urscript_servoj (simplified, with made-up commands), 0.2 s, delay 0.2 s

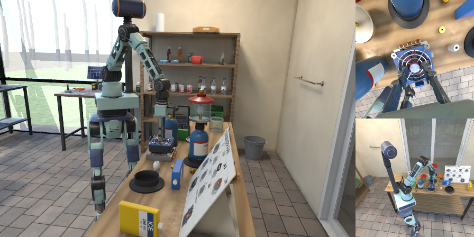R joints -14 43 13 103 -16 37 -23, 484 201 119, 0 -1 -100, 86 -50 1, 42. Torso joints 444. Base. Camera 1715 -202 573, -90 36 -26, 37 93 3
servoj([-0.2403, 0.7429, 0.2341, 1.7924, -0.2781, 0.6371, -0.4020])
rq_move(177)
set_torso([0.444])
set_base([0.000, 0.000, 0.0000])

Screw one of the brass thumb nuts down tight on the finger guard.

servoj([-0.2123, 0.7149, 0.2420, 1.7430, -0.2522, 0.7128, -0.4105])
rq_move(186)
